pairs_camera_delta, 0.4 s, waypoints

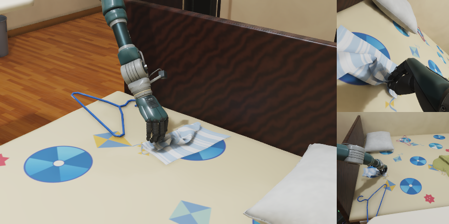R -35 80 1527, -1 90 44, 61 35 -71, 0, tips 15 40 124, 21 54 126, 4 52 126, -13 53 122, -27 54 109. Camera 805, 2 -89 -46

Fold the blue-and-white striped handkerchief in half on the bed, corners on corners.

position x=+9 y=-13 z=-17 thumb thumb_x=+0 thumb_y=+5 thumb_z=+0 index index_x=+0 index_y=-6 index_z=+0 middle middle_x=+0 middle_y=-5 middle_z=+0 ring ring_x=+0 ring_y=-6 ring_z=+0 little little_x=+0 little_y=-5 little_z=+0
